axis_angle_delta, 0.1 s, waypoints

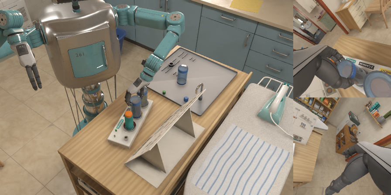R 442 -273 443, 0 0 -100, 100 0 0, 96, tips 15 -12 123, 21 106 124, 4 106 125. L 460 127 149, 0 1 -100, -18 98 1, 51, tips 16 -13 124, 24 -79 126, 6 -78 125. Base. Camera 1342 -221 1142, -63 29 -72, 43 90 0

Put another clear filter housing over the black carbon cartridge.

right position: 0.0 0.0 0.0; rotation: -0.66 0.67 -0.34 0.2
left position: -0.1 0.1 -0.1; rotation: 0.00 0.02 -1.00 35.7; gripper: 3.6; thumb: -0.1 -1.8 -0.2; index: -0.1 1.1 -0.1; middle: 0.0 1.0 -0.2
base: 0.0 0.0 0.0
